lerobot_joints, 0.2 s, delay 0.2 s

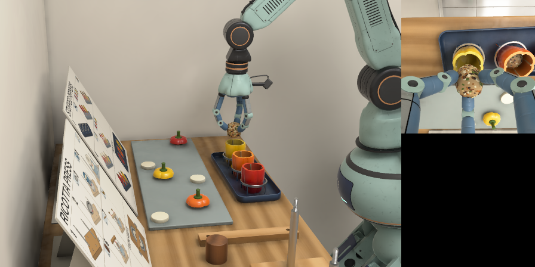R joints -4 6 119 -1 45 -66, 376 23 121, 0 0 -100, 34 94 0, 31, tips 0 -23 146, 21 12 146, -21 12 146. Torso joints 253. Camera 482 1495 616, -1 -94 -33, -100 0 2
{"j1.pos": -3.5, "j2.pos": 6.2, "j3.pos": 119.5, "j4.pos": -0.8, "j5.pos": 45.2, "j6.pos": -65.8, "grip.pos": 22, "thumb_x.pos": 0.0, "thumb_y.pos": -22.8, "thumb_z.pos": 145.8, "index_x.pos": 20.8, "index_y.pos": 12.1, "index_z.pos": 145.8, "middle_x.pos": -20.6, "middle_y.pos": 11.9, "middle_z.pos": 146.0, "t1.pos": 253.2}

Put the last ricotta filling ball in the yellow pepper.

{"j1.pos": -3.4, "j2.pos": 9.1, "j3.pos": 122.3, "j4.pos": -0.9, "j5.pos": 39.5, "j6.pos": -65.9, "grip.pos": 12, "thumb_x.pos": 0.0, "thumb_y.pos": -15.6, "thumb_z.pos": 142.9, "index_x.pos": 11.3, "index_y.pos": 6.8, "index_z.pos": 141.8, "middle_x.pos": -11.0, "middle_y.pos": 6.6, "middle_z.pos": 141.9, "t1.pos": 253.3}
